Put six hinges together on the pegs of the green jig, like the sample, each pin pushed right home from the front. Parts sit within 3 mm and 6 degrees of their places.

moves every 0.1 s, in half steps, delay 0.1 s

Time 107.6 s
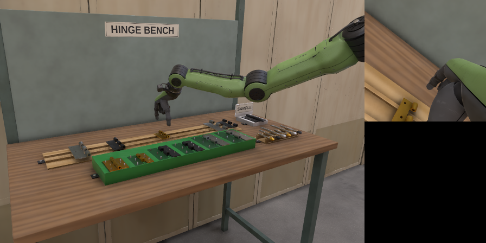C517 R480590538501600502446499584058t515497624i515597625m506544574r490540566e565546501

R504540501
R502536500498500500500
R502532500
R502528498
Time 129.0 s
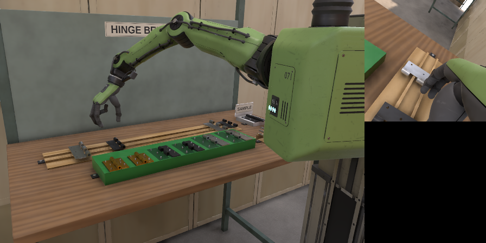C517 R431585510514599502415513448053t515513625i524581625m506581626r490540566e501504494

R498522500e500530498
hold
hold
hold
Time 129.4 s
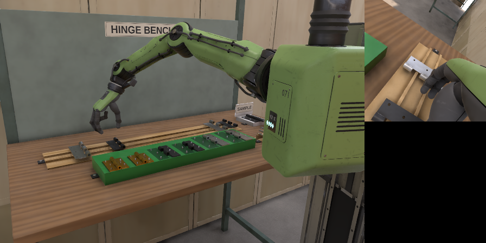C517 R431589510514599501416512448053t515513625i524581625m506581626r490540566e501507494

hold
hold
R510516499
R518532498500498498500
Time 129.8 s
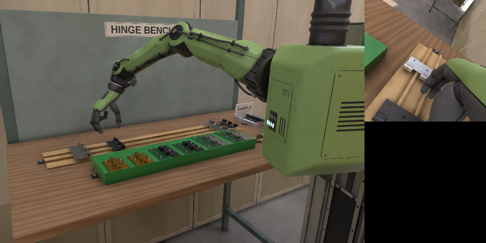C517 R432590510514599501416512448053t515513625i524581625m506581626r490540566e501508495

R518540498502498500500
R514538498504498501500
R510534497504498501500
R509532495506498503500
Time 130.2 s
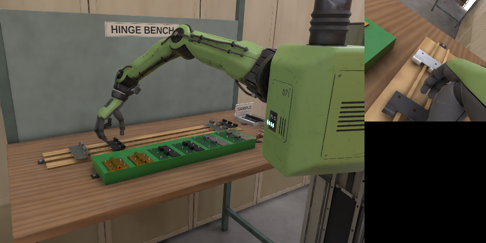C517 R435597510514599503416514447053t515513625i524581625m506581626r490540566e502510496

R504528497506500503500
R503526496506500503500
R500520498506500503500
R500516498506500503500
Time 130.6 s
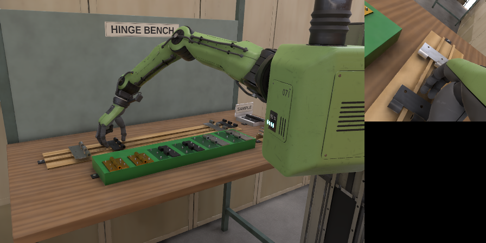C517 R436603509512599507416514447053t515513625i524581625m506581626r490540566e502511496

R500508500
R500504500
hold
Rt500505500i499496500m500496500
Rt500507500i500493500m500492500
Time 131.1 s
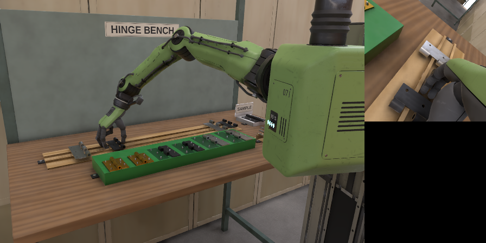C517 R435604509511599509416514448053t515513625i524580625m506581626r490540566e502511496

Rt500505499i499497500m500498499
Rt501508499i499497500m500498499r500500497
Rt501510499i499497500m500498499
Rr500500497
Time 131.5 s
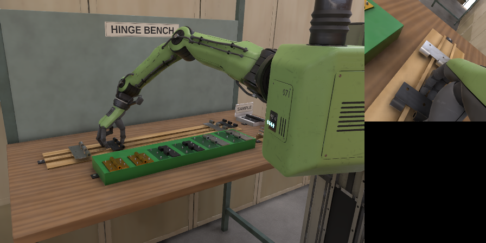C517 R436604509511599509416514448042t515519624i524577625m506576625r490540564e502511496

Rt500510498i500493499m500494499r500500497
Rt500510498i500492499
Rm500494499r500500497
Rr500501497
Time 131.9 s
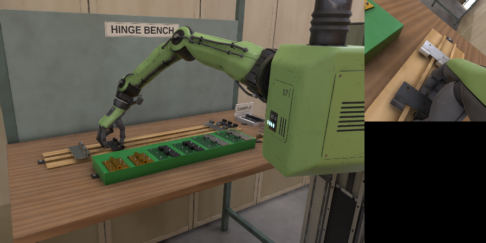C517 R435604509511599509416514448041t515520624i524576625m507575625r490540561e502511496

Rt500511498
R502502500
R502494500496498497500r500501498
R502484502494498497500
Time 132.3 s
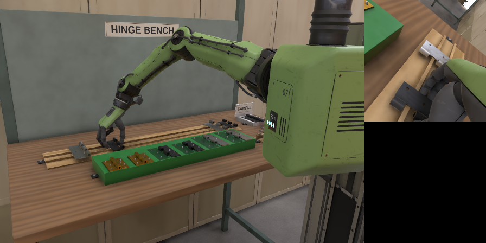C517 R435604509511599509416514447041t515519624i524575625m507575625r490541558e502511496

R494472499492502497500
R489464494492504497500r500501499
R480458487
R472456482498504500500
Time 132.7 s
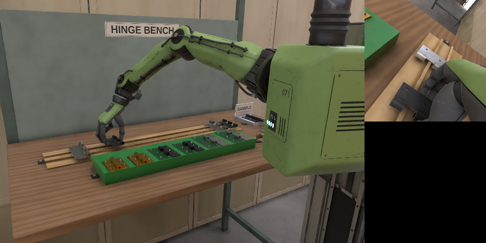C517 R434598509514599504416513448040t515519624i524575625m507575625r490542556e501509495

R463454473498506500500
R460454466498508500500
R459464456498510502500
R458476450499512504500
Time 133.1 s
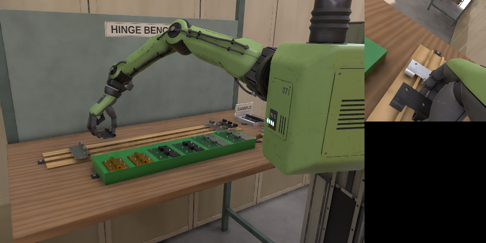C517 R427589503514599502414513451040t515519624i524575625m507575625r490543556e498504491

R461490444501512504500
R465500445501514504500
R473506446501514506500
R478508453501512506500
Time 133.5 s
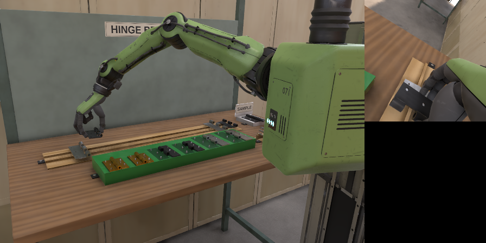C517 R419588492511599502409511460040t515519624i524575625m507575625r490543556e494499486

R488506470t502511499
R497502490500502502500
R500500500
hold
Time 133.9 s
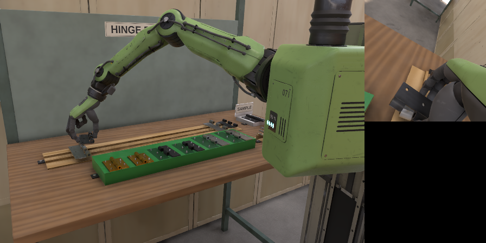C517 R417589487509600502407509464040t515519625i524575625m507575625r490543556e493499484

hold
B494500502
B484500506
B472500509
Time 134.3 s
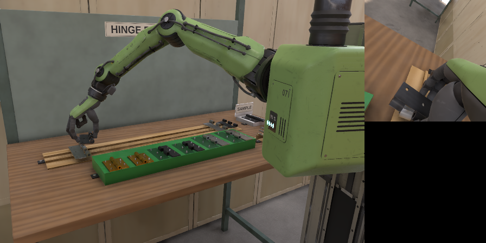C517 R417589486509600502407509464040t515519625i524575625m507575625r490543556e495499484

B461500512
B451499515
B443499519
B437499520
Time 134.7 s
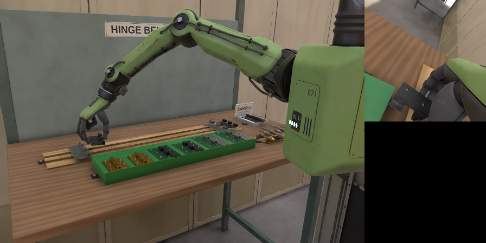C517 R430589483509600502409509460040t515519625i524575625m507575625r490543556e509499484

R502496498 B433499522
R502496498 B431499524
B431499524
B433499523
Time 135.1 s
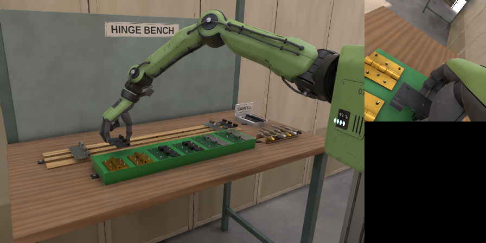C517 R452588479508600503412509454040t515519625i524575625m507575625r490543556e531499485

B438499522
B445499519
B453499517
R498502500 B463499513
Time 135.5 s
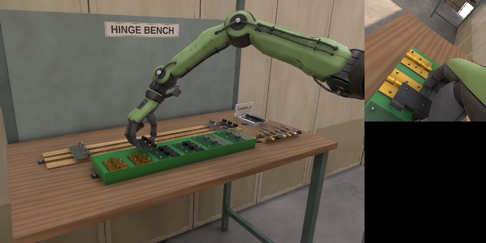C517 R472588476508600503415509449040t515519625i524575625m507575625r490543556e549499487

B474500508
B486500503
hold
hold
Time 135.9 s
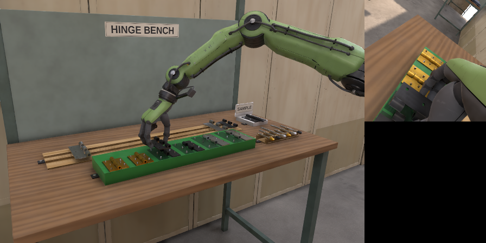C517 R480589476508600503416509447040t515519625i524575625m507575625r490543556e555499488

hold
hold
hold
hold
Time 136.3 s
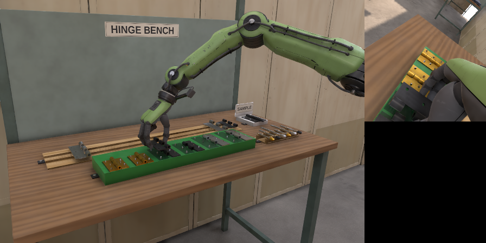C517 R479589476508600503416509447040t515519625i524575625m507575625r490543556e554499488

hold
R502506500
R508512501
R510516501500502502500
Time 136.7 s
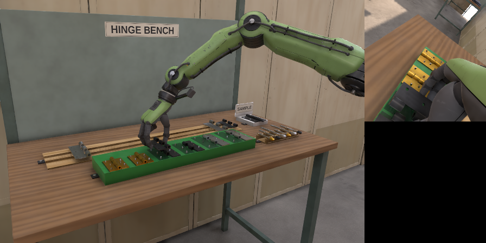C517 R479590476508600504416509447040t515519625i524575625m507575625r490543556e555499488

R506514501
hold
R502502498
hold
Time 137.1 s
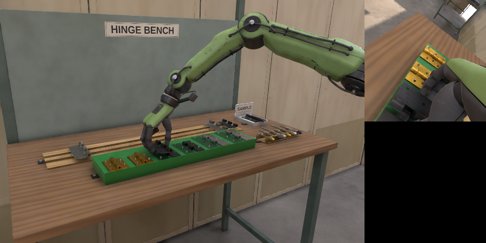C517 R480592476507600504415508448040t515519625i524575625m507575625r490543556e555500489

hold
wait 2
R500498502
hold
hold
